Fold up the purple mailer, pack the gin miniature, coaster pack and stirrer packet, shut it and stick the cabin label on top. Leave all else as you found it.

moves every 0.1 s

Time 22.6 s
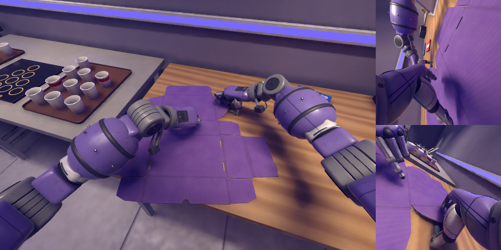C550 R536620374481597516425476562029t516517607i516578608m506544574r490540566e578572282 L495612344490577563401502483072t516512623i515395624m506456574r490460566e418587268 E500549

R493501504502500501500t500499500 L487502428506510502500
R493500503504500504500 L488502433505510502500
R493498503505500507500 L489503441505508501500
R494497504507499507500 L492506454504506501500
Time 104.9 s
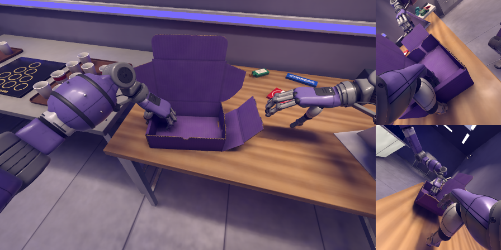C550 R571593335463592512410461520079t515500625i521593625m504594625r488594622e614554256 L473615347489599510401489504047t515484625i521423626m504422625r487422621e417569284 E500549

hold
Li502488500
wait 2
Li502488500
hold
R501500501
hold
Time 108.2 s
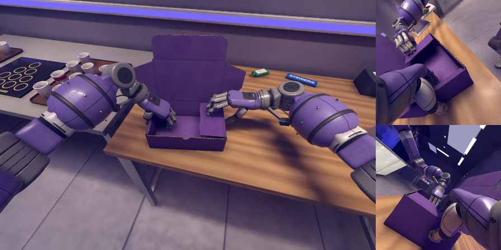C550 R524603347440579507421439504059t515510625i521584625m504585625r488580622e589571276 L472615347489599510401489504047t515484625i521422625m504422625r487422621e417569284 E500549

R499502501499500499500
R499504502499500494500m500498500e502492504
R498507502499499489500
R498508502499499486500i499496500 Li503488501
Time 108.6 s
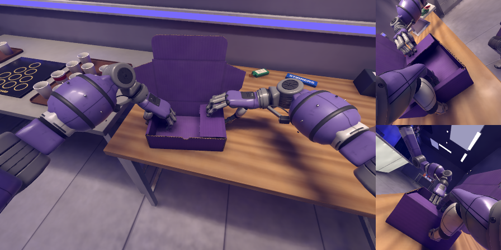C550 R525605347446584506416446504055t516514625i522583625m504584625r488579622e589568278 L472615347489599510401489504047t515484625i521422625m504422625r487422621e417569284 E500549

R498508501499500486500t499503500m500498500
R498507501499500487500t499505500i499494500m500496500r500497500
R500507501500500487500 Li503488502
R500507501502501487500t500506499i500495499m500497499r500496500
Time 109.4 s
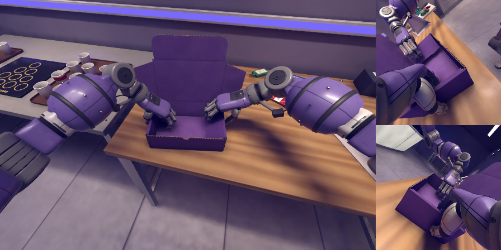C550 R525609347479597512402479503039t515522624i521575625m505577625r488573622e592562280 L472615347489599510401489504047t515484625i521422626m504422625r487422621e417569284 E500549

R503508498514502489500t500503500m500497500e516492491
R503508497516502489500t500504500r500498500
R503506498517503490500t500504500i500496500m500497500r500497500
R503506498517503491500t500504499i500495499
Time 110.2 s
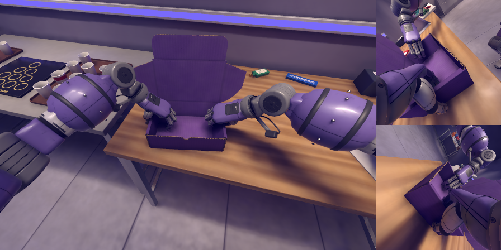C550 R527612347501589545400498505024t516531623i521570625m505570624r488566622e601558273 L472615347489599510401489504047t515484625i521422626m504422625r487422621e417569284 E500549

R500501501t500506498i500492499m500497500r500499500 L500501501500500500500
Rt500507498
Rt501509498i500491499m500497500r500498500
Rt501511497i500491498 Li498505500
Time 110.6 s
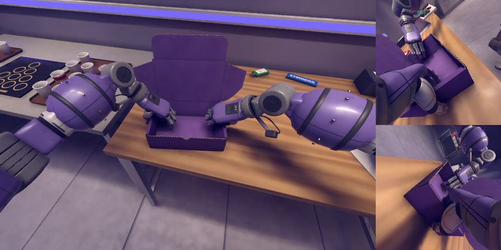C550 R527612346501590545400498505022t515531623i521569625m505568624r488565622e601558273 L472615347490599509401490504052t515484625i524412626m504422625r487422621e417569284 E500549

Rt501513497i500490498m500497500 Li498507500
R501502501501500500500t501514496i499488497m500496499r500498500 L500504500i498509499
R502504501505501498500t501515495m500495498 L499509499501500503500i498509499
R503505500510502497500t501517495i499486497r500496499 L498513498501501504500i499508499
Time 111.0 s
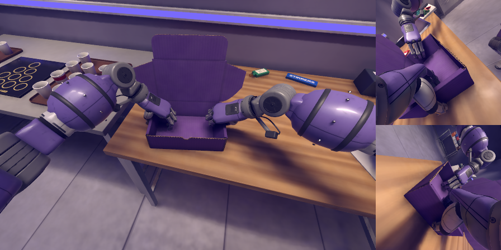C550 R527612347501588547400499505020t515532623i521568625m505567625r488564622e601559273 L473615347489599510401489504049t515484625i521418625m504422625r487422621e417569284 E500549

R503505500513501498500t502517494m500495499r500495498 L497514498500501504500t500497499i500503500r500503500
R504504500512500499500t502518494i500485497m500494499 Lt501491499i501504501m500502500
R504503501507500499500 Lt501487498i501507501m500503500
R504503502503501499500t502520492i500483495m500493497r500497499 Li501506501
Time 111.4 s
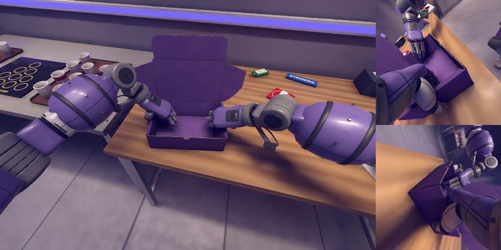C550 R528612346502580560400499505019t515534623i521569626m504567625r488563621e604560269 L473615347489599510401489505045t515481624i520418625m504424625r487424621e417569284 E500549

Lt501492499m500502500r500502500
Rt503521492i499482495 Lt500495499i501505500
Rt503522491i499482494m500493497 Lt500497500m500499500
Rt503523490i499481494m500492497 Lt500498500i501504501
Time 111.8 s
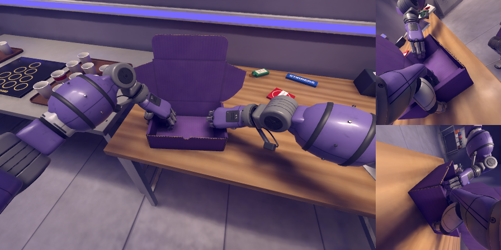C550 R528612346503580560400499506018t515534623i521568625m504566625r487563621e604560269 L473615347490599510401489505044t515481624i520418624m504426625r487426621e417569284 E500549

Lt500499500i501503501
Rt503525489i500480494 Lt500499500m500499500
Lt500499500i501502501
Rt503526488i500479493m500491496r501496499
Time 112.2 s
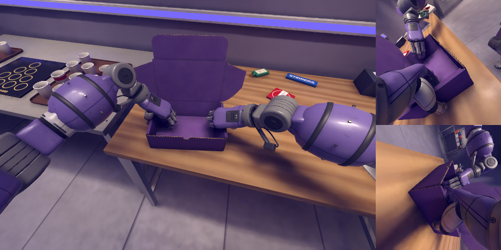C550 R528612347503580560400499506018t515534623i521568625m504566625r487563621e604560269 L473615347490599510401489505046t515482624i520418625m504424625r487426621e417569284 E500549

Rt504527487i499478493 Lt500499500
Rt504528487m500490496
Rt504529486i499477492
Lt501500500
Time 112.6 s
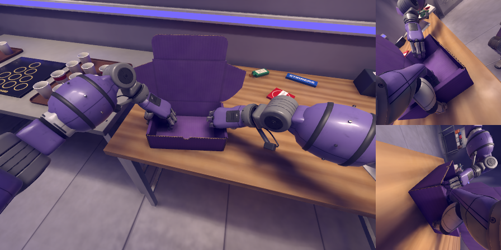C550 R528612347503580560400499506015t516535623i521567625m504565624r488562622e604560269 L473615347490599510401489505046t515482624i520418625m504424625r487426621e417569284 E500549

Rt504530485i499477492m501490496r500495499
R502502502t504532484i499476492m501489496
Lt500499500
Rm500491497r500495499
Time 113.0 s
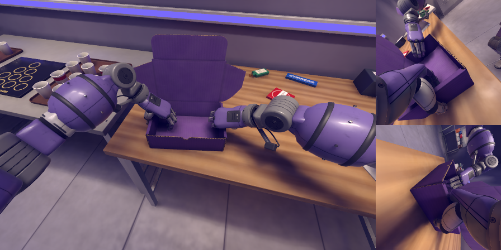C550 R529612347504580560400500506004t516540621i521559624m505560623r488560621e604560268 L473615347490599510401489505047t515483624i520419625m504424625r487426621e417569284 E500549

hold
Rt504529485m500492497r500495498
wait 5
R499504501503500500500t503523489i499487495m500494498r501496499
R499507501505500499500t502516493i499491497m500496499r501497499
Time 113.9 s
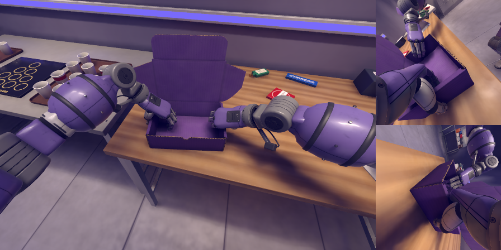C550 R529612347504579562400500506004t515540622i521558624m504559623r487559621e604561268 L473615347490599510401489505047t515483624i520419625m504424625r487426621e417569284 E500549

R500510500506500499500t501512496i499494499m500498500r501498500
R500512500505500500500t501509497i499496499
R500512501t502507498i500497499m500499499
Rt503506499i500498500m500499500
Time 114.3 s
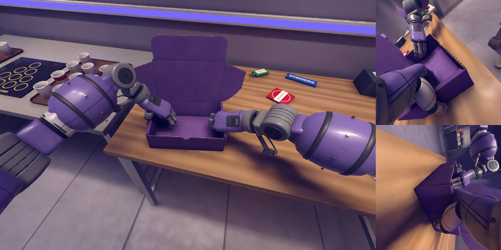C549 R529614347503574567400499506005t513538622i521558624m504559624r488559622e604563266 L473615347490599510401489505047t515483624i520419625m504424625r487426621e417569285 E500549

Rt504505499i500499500r500499500
Rt504505499m501500500
Rt504508498
Rt504516494i500494498m500497499r500498499
Rt505520492i500492497m500496498r500497499
Rt505520492i500491497m500495498
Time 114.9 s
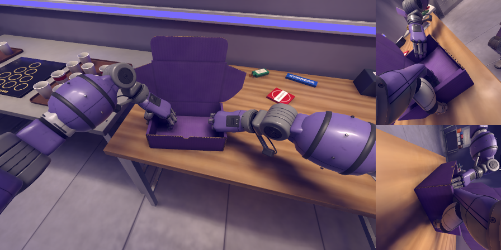C549 R529614347503575567400499506004t514539623i521558624m504558623r488559622e604563266 L473615347490599510401489505047t515483624i520419625m504424625r487426621e417569284 E500549

Rt505520492m500495498
Ri499491497
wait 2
R501511501
R501515502
R500518502t503520491i500489496m500496499r500497499
R500521502
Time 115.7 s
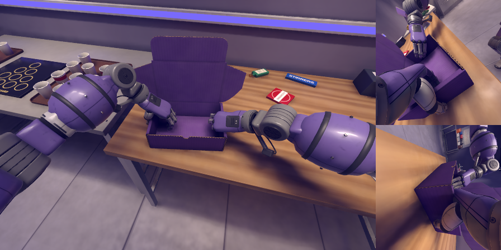C549 R528614347503575567400499506004t513538623i520557624m504558623r488558622e604563267 L473615347489599510401489505047t515483624i520419625m504424625r487426621e417570285 E500549

hold
R501520502
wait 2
R501520502t505516494i500493497m501498499
R500521502t505513496i500495498m501499500
R500522502t504511497i500496499m501500500r500498500
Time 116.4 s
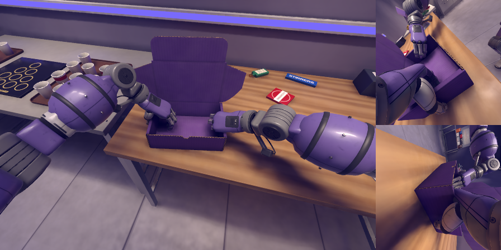C549 R528615347503575566400498506005t512537622i521556624m504557624r488558621e604563267 L473615347489599510401489505047t515483624i519419625m504424625r487426621e417570285 E500549

R499523502t504510497i500498499r500499500
R499524502t504509498
R500502503500500500500t504509498i500499500m499501501r500499500 L500502503500500500500
hold
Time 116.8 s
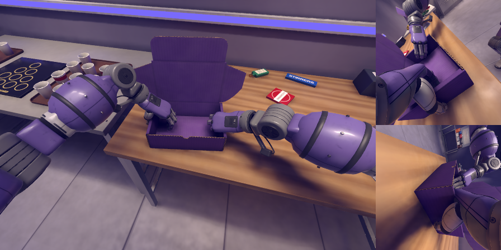C549 R528615346503578563400499507007t511535623i521556624m505558624r488557621e603563268 L473615347490599510401490505047t515483624i520419625m504424625r487426621e417570285 E500549

hold
Ri500496499m500499500r500498499
hold
Rt502508498i500497499
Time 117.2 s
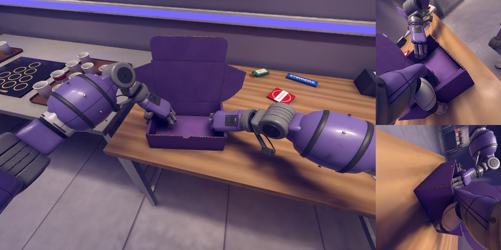C550 R528615347503576565400498507006t513535624i521556624m504558624r487557622e603563267 L473615347490599510401490505047t516483624i521419626m504424625r487426621e417569284 E500549

Rt501504499i500499500m500501500r500499500
R500502500t499500500i500501500r500501500
Rt500499500i500502500m500502500r500502500
Rt500498500i500502500m500502500r500502500
Rt500498500i500503500m500503500r500503500
Rt500496500i500504500m500504500r500504500
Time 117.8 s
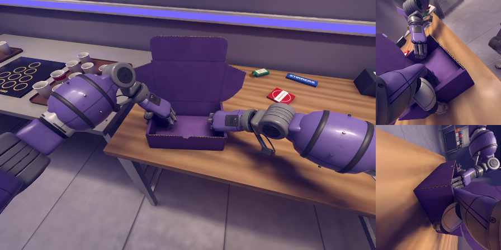C550 R528615347503576565400498506011t513533624i521558625m504560624r487559622e603563267 L473615347490599510401490505047t516483624i521419626m504424625r487426621e417569284 E500549

Rt501491500i500511500m500510500r500512500
Rt502486500i500516501m500515501r500513500
Rt502482500i500519501m500517501r500516500
Rt501481500i500519500m500518500r500518500
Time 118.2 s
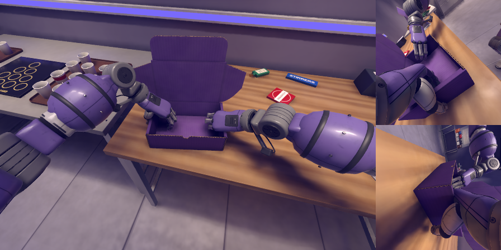C550 R528615347503576565400498506040t514520624i521574625m504575625r487573622e604563267 L473615347490599510401490505047t516483624i521419626m504424625r487426621e417569284 E500549

Rt500481500i500519500m500518500r500519500
Rt500481500i500518500m500518500r500518500
Rr500514500
hold
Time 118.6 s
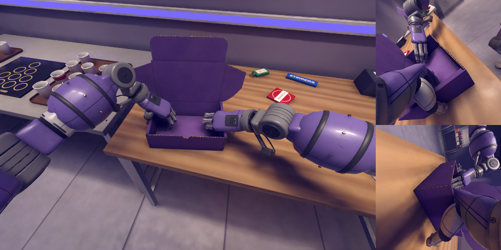C550 R528615347503576565400498506085t515497624i521597626m504596625r487596622e604563267 L473615347490599510401490505047t516483624i521419626m504424625r487426621e417569284 E500549

hold
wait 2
R500501500
R500489499
R501473499
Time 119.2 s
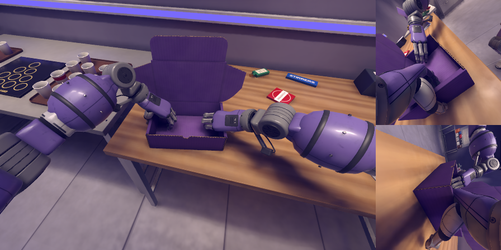C550 R527613346503576565400498506088t515495624i521598625m504598625r487599622e604562267 L473615347490599510401490505047t516483624i521420625m504424625r487426621e417569284 E500549

R503456498499501500500 L500493500
R505444495497503501500 L500480500
R514452484492509504500 L500461500t500502500i500503500m500498500r500495500
R527467471486516507500 L498448500500499500500
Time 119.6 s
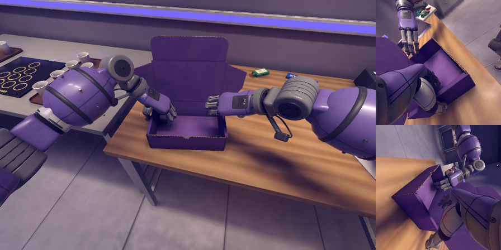C550 R530594343505579561401496512088t515495624i521598625m504598625r487599622e608554265 L473607347490599510401489505046t515483624i521420626m504423625r487425621e416567285 E500549

R537482460481521509500 L490450496498494498500i500502500
R542489456478524510500 L478461491497487496500
R543492454477525510500 L464477485495480494500
R544493454476526510500 L453487481494475492500
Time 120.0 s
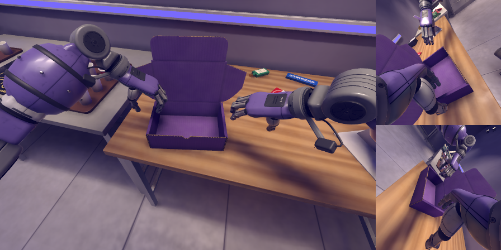C550 R546588325508594534411491544088t515495624i521598625m504598625r487599622e619545249 L465591343493600505401494489048t515484624i521422626m504422625r487421621e407562282 E500549

R545494453476526511500 L462494484495480493500e464499469
R545494453476526511500 L481498492497490496500
R533495467483519508500 L498500499
R517498485491509504500
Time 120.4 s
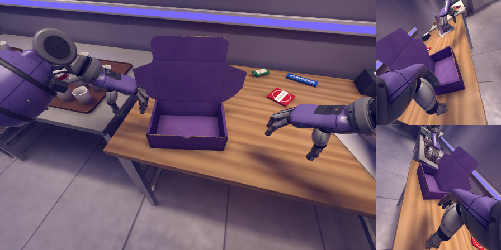C550 R563586307501600504431498573088t515495624i521598625m504598625r487599622e624530230 L455589339499600500404499471048t515485624i521422626m504422625r487421621e398562274 E500549

R504500497497502501500
hold
hold
hold
hold
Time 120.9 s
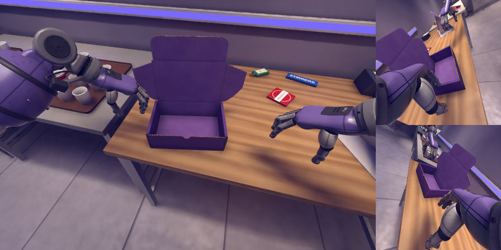C550 R564586305500600501433499574088t515495624i521598625m504598625r487599622e624530229 L455589339499600500404499471048t515485624i521422626m504422625r487421621e398562274 E500549

R500501499 L500500499
hold
hold
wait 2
B499498504
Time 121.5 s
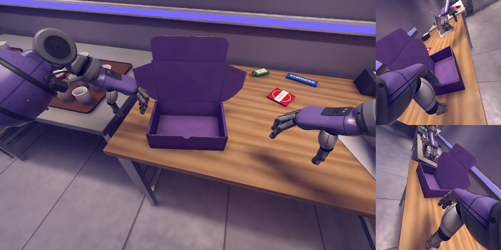C550 R564586305500600501433499574088t515495624i521598625m504598625r487599622e624530228 L455589339499600500404499471048t515485624i521422626m504422625r487421621e398562274 E500549

B498494510
B497489517
R501500500 B497485523
B496482529
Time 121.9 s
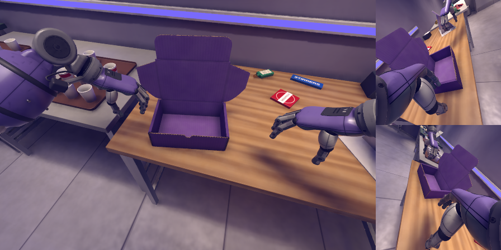C550 R564586305500600501433499574088t515495624i521598625m504598625r487599622e625530228 L455589339499600500404499471048t515485624i521422626m504422625r487421621e398562274 E500549

B495478536
B494475541
B493472546
R501500500 B493469550
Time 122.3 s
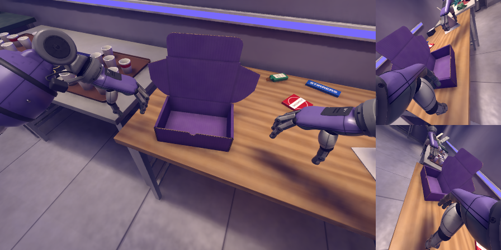C550 R564586305500600501433499574088t515495624i521598625m504598625r487599622e624530228 L455589339499600500404499471048t515485624i521422626m504422625r487421621e398562274 E500549

B492465556
B492464558
L500500500 B492462561
B492460565
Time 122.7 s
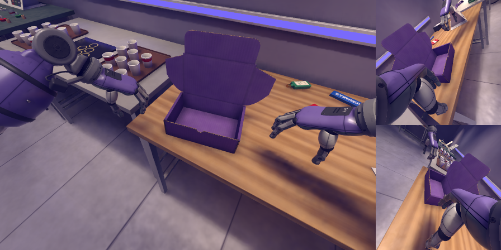C550 R564586305500600501433499574088t515495624i521598625m504598625r487599622e625530228 L455589339499600500404499471048t515485624i521422626m504422625r487421621e398562274 E500549

B492459566
B491459566
B491458567
B491458568
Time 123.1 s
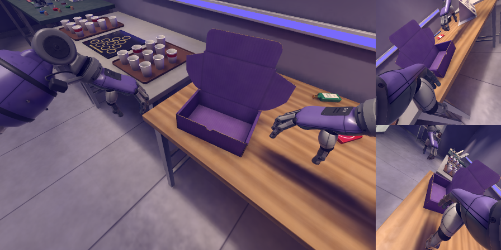C550 R564586305500600501433499574088t515495624i521598625m504598625r487599622e625530228 L455589339499600500404499471048t515485624i521422626m504422625r487421621e398562274 E500549

B492460566
B492460565
B492461562
B492462560
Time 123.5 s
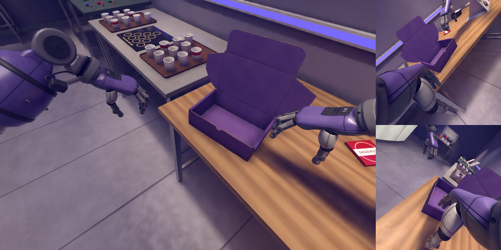C550 R564586305500600501433499574088t515495624i521598625m504598625r487599622e625530228 L455589339499600500404499471048t515485624i521422626m504422625r487421621e398562273 E500549

B492466556
B493469552
B493471548
B494473543
